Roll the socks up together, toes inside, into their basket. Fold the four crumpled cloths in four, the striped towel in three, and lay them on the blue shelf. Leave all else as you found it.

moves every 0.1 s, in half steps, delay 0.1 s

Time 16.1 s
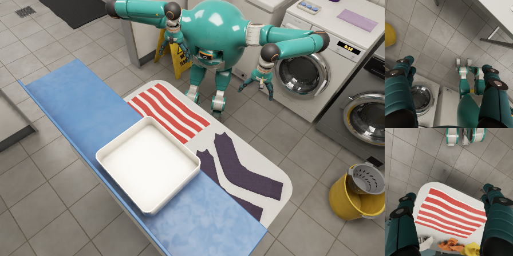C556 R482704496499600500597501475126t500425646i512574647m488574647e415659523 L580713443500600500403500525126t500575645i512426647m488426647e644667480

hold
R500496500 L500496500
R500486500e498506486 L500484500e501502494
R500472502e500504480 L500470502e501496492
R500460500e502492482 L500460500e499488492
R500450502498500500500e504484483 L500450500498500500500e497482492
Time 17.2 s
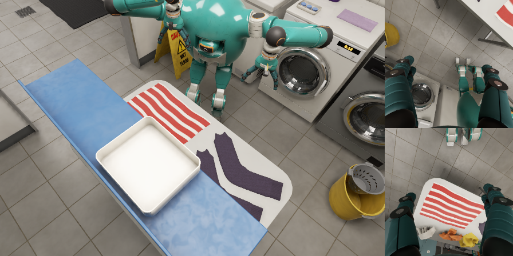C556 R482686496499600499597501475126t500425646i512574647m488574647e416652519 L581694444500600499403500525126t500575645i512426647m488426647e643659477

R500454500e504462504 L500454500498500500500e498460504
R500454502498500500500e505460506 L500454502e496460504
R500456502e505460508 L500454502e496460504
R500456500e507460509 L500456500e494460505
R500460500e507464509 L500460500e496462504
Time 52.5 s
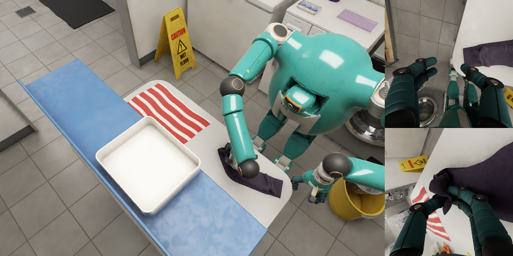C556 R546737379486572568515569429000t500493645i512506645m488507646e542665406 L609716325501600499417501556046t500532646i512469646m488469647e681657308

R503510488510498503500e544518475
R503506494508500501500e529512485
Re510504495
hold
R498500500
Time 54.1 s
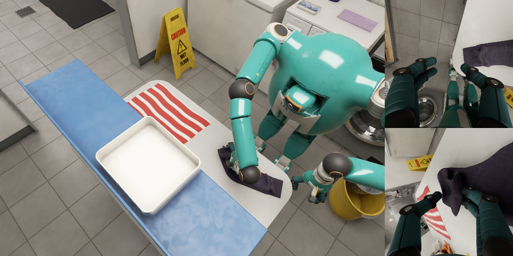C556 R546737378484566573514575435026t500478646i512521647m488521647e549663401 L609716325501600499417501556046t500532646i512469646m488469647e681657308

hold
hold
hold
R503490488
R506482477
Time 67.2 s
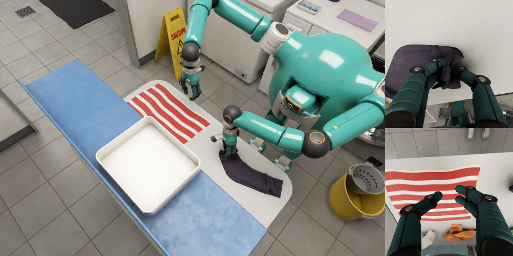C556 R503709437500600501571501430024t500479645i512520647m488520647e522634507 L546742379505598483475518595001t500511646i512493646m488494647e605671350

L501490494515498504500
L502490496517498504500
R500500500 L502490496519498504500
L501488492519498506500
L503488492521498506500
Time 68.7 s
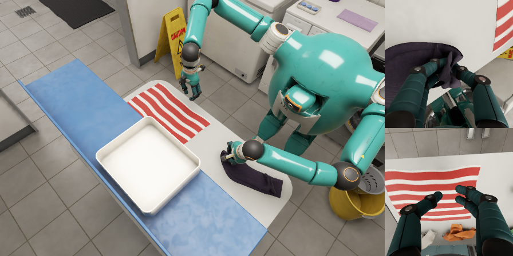C556 R503709437500600501571501430024t500479645i512520647m488520647e522634507 L548734372484589542469455583000t500511646i512494646m488494646e629682327

L506500485525496511500
L506502485525496511500
L506504485523494510500
L507506487523494510500
L505506489521494510500
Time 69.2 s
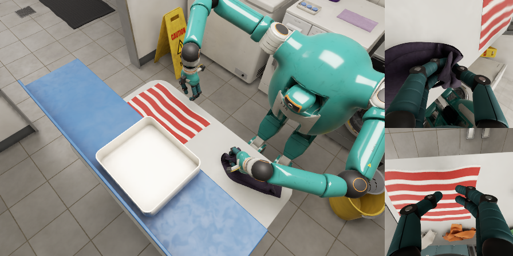C556 R503709437500600501571501430024t500479645i512520647m488520647e522634507 L550734369473575561470433569000t500511646i512494645m488495646e639691324

L505508489519496510500
L505506489517496508500
L507506489517496508500
L505506491517496508500
L505508491515496506500
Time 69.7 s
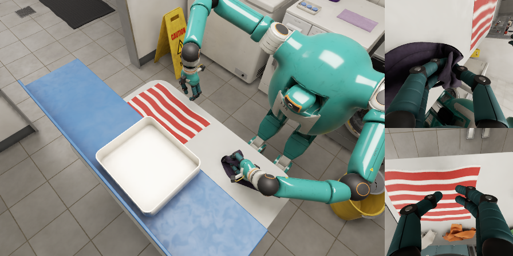C556 R503709437500600501571501430024t500479645i512520647m488520647e522634507 L551735366465560572474420554000t500511646i512495645m488495646e646699324

L503506494513496507500
L503506492513496507500
hold
hold
hold
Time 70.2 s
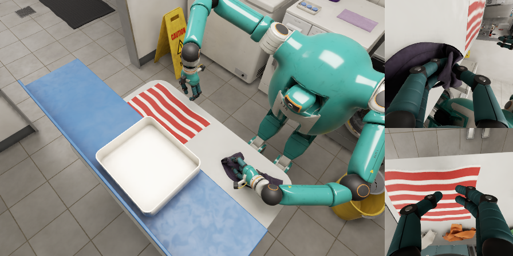C556 R503709437500600501571501430024t500479645i512520647m488520647e522634507 L552737364459550577477413544000t500511646i512495645m488495646e649704326

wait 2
Lm500523487
L500498502t500474485i500515492m500516491
L498496502t500492494i500500498m500500497
L498494502t500506499i500488501m500488501
L498494504t500509499i500486501m500486501
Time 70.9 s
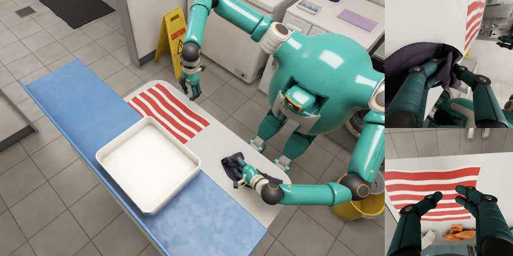C556 R503709437500600501571501430024t500479645i512520647m488520647e522634507 L552736364459550576477413544002t500512645i512493645m488493645e649704326

L498494504t500510501i500486502m500486502
L500496502i500493501m500492501
L500496502t500502500i500498500m500498500
Li500501500m500501500
L498498500t500499500
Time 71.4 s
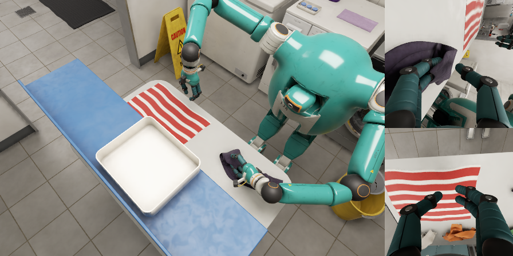C556 R503709437500600501571501430024t500479645i512520647m488520647e522634507 L551734365459550576477413544024t500521645i512480646m488480647e649703326

hold
L500500500
hold
L505496491
L512488481
L513484474
L513484474
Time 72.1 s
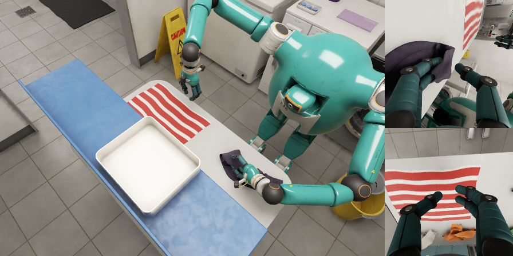C556 R503709437500600501571501430024t500479645i512520647m488520647e522634507 L552733363459550576477413544023t500520645i512481646m488481647e650702325

L510486481498502498500
L505490491494502497500
L500492498487504493500
L498492500481504492500
L496492502475506489500
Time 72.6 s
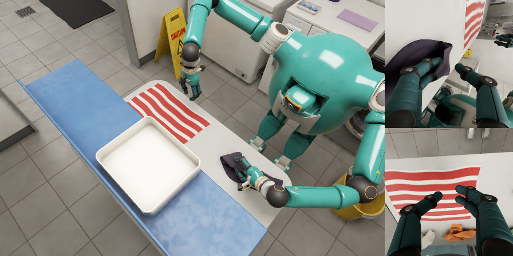C556 R503709437500600501571501430024t500479645i512520647m488520647e522634507 L554730359462555575475416549023t500520645i512481646m488481647e651698322

L494494505473506489500
L493494507472506487500
L493494507470506487500
L491494509468508487500
L489496511468508485500
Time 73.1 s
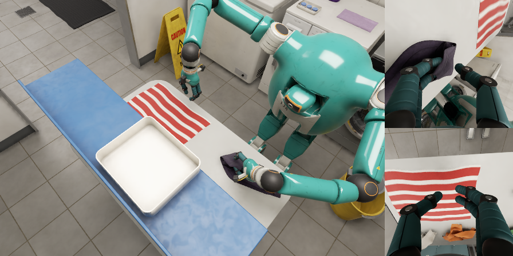C556 R503709437500600501571501430024t500479645i512520647m488520647e522634507 L553729360472575560470434569023t500520645i512481646m488481647e643688320

L489496511468506485500
L489496511468506485500
L491496511470506487500
L491498511470504487500
L493500509468502487500
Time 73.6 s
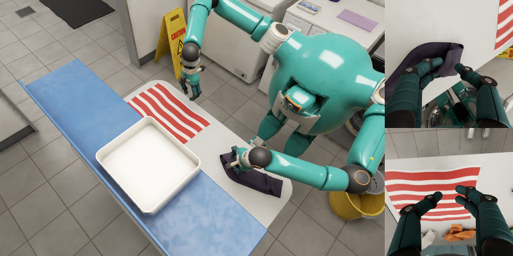C556 R503709437500600501571501430024t500479645i512520647m488520647e522634507 L551728362486592537469461587023t500520645i512481646m488481647e631677323

L493500511471502489500
L493502513473500491500
L496506515473500491500
L496506515475500491500
L496506515479500492500
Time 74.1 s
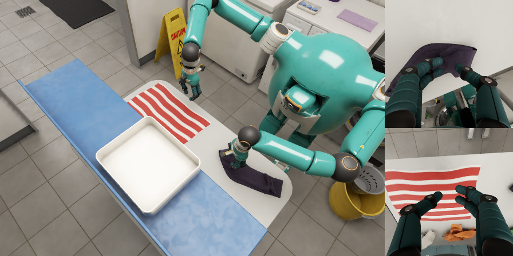C556 R503709437500600501571501430024t500479645i512520647m488520647e522634507 L549729365496599511467489594023t500520645i512481646m488481647e620669330

L497506512481500494500
L497506512481500494500
L497506510481500494500
L497506512483500494500
L499506508489500495500
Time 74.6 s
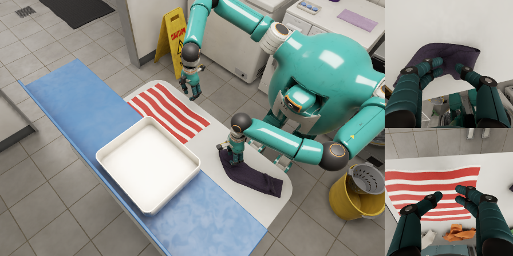C556 R503709437500600501571501430024t500479645i512520647m488520647e522634507 L549731368503600492467508594023t500520645i512481646m488481647e613666338

hold
L500500500
hold
Lt500502500i500498500m500498500
L499500508498500500500t500503500m500497500
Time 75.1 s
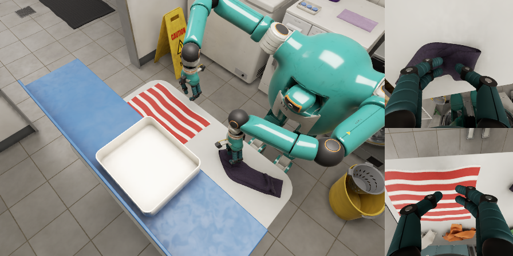C556 R503709437500600501572501430024t500479645i512520647m488520647e522634507 L548731369505599488467513594023t500520645i512481646m488481647e611665341

L496500519i500498500
L495500527496502498500
L495502529496502498500i500499500
L495502531496502498500
L494502533496502498500
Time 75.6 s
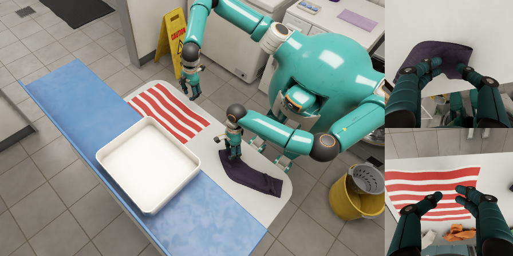C556 R503709437500600501571501430024t500479645i512520647m488520647e522634507 L547731374505599484468516593028t500523646i512478647m488478647e608665344

L494502533496502498500
L494504533496502498500
L495504527494502499500
L496504523494502499500
L498506514494502499500
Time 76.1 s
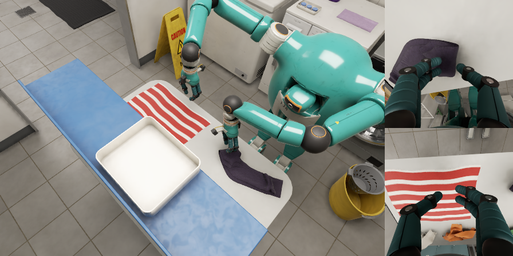C556 R503709437500600501571501430024t500479645i512520647m488520647e522634507 L546732382506598480471521593028t500523645i512478647m488478647e603665352

L499510506496502498500
L498514502
L500520500
L500524500
L500524500
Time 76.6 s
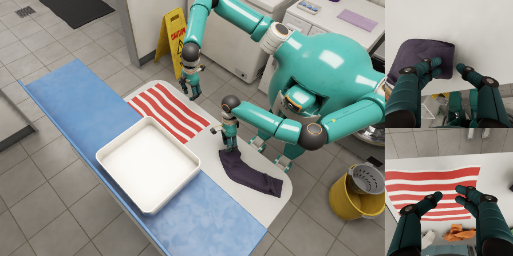C556 R503709437500600501572501430024t500479645i512520647m488520647e522634507 L546736384507597477472524593028t500523645i512478647m488478647e602666355

L500524500
L500522502
L500516500
hold
hold
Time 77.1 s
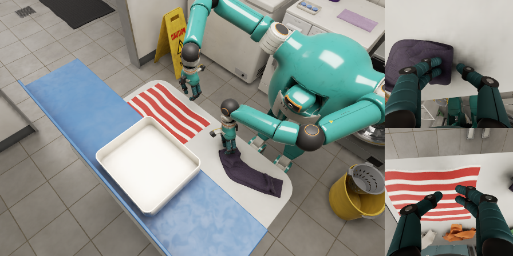C556 R503709437500600501571501430024t500479645i512520647m488520647e522634507 L546741384507597477472524593028t500523645i512478647m488478647e602670356

L500500500
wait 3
L500502500
L500504500
hold
hold
L500502498t500495500i500505500m500505500
L502502496
L501502494m500505500
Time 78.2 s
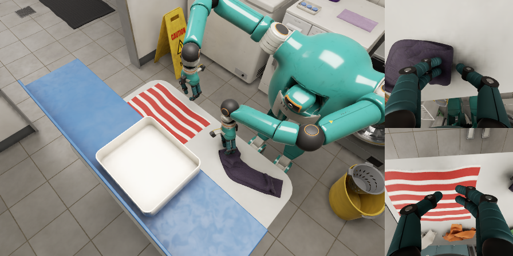C556 R503709437500600501571501430024t500479645i512520647m488520647e522634507 L546741384507597477472524593027t500522645i512479647m488478647e602670356

L502500496t500495500i500505500m500505500
L502500496t500496500i500505500m500505500
L502502496t500495500i500505500m500505500
L502502496t500495500i500505500m500506500
L502502496t500495500i500505500m500506500
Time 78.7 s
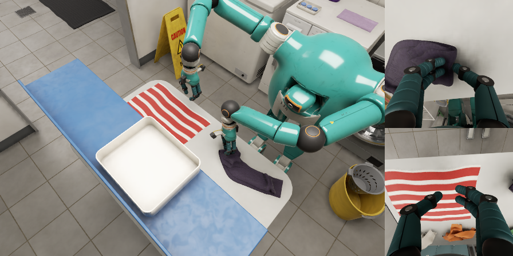C556 R503709437500600501572501430024t500479645i512520647m488520647e522634507 L546742382507597477472524593012t500515645i512486647m488486647e603670355

L502502496t500495500i500505500m500506500
L502502496t500495500i500506500m500506500
L502502496t500495500i500506500m500507499
Lt500494499i500506499m500507499
L500502498t500495499i500507499m500508499
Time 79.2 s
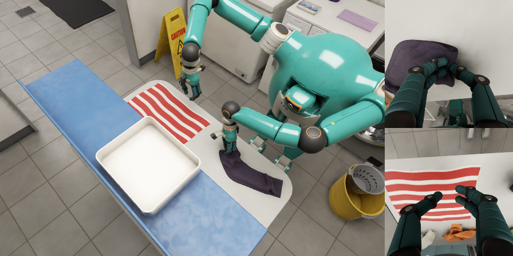C556 R503709437500600501571501430024t500479645i512520647m488520647e522634507 L547741381507597477472524593002t500510646i512490648m488491648e603670354

Lt500498499i500508499m500503499
Lt500489495i500509496m500509496
L500502500t500477488i500518491m500519491
Lt500467479i500525485m500527485
Lt500466478i500527485m500528484
Li500526485
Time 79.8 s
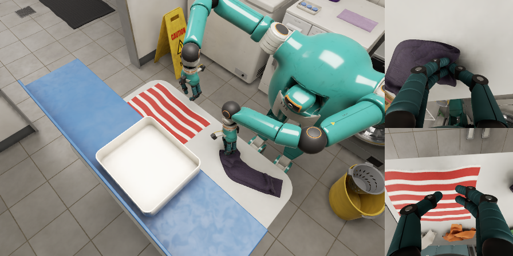C556 R503709437500600501572501430024t500479645i512520647m488520647e522634507 L547741381507597477472524593000t500508646i512494647m488493647e603670354

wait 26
L500496498506500501500
L502490496510498503500
L501488494515498504500
L501486492515498506500
L503486492517498504500
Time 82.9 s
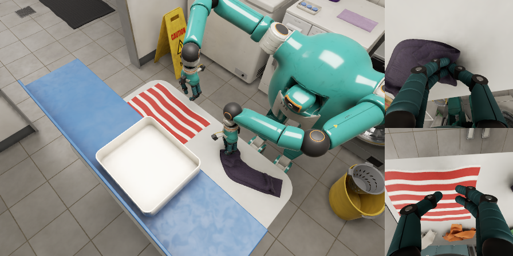C556 R503709437500600501571501430024t500479645i512520647m488520647e522634507 L547740381505599484471517594000t500507646i512494647m488494647e605669350

L503486492517496504500
L503486490519496506500
L503484488521498508500
L504486485521496508500
L506488485521494508500
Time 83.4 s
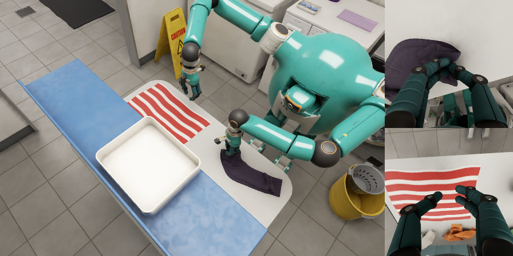C556 R503709437500600501571501430024t500479645i512520647m488520647e522634507 L547736378500600500468500595000t500507646i512494647m488494647e611670341

L506488483523494508500
L508488481523494510500
L510488479525494511500
L510490479525494511500
L510492477527494509500
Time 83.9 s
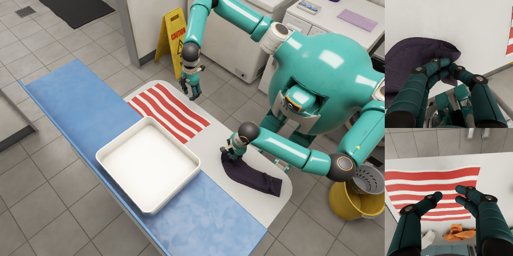C556 R503709437500600501571501430024t500479645i512520647m488520647e522634507 L549732374491597521464477590000t500507646i512494647m488494647e622674330

L510496477527492509500
L512500477525492511500
L512502477526492513500
L512504477524492514500
L512508477523492512500
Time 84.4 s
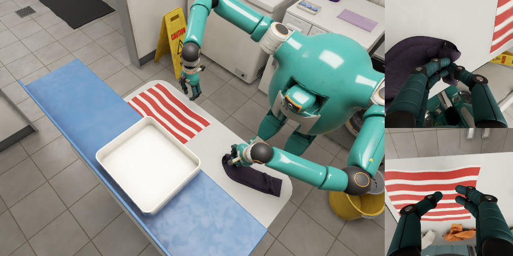C556 R503709437500600501571501430024t500479645i512520647m488520647e522634507 L552731368479588543461452579000t500507646i512495647m488494647e635681322

L514510476521492512500
L514512478519492512500
L512512481519494510500
L510512483519494508500
L508512485515494508500
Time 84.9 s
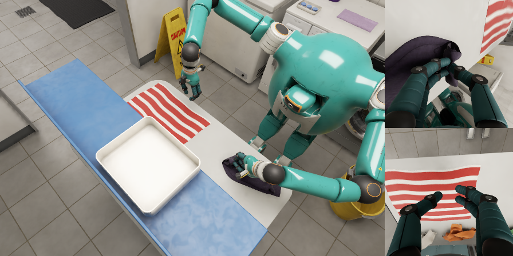C556 R503709437500600501571501430024t500479645i512520647m488520647e522634507 L555733362467575557462434565000t500507646i512495647m488494647e648690319

L507512487509496507500
L507512489507496505500
L507514489509496505500
L507514491509496505500m500526485
L507512491506496503500
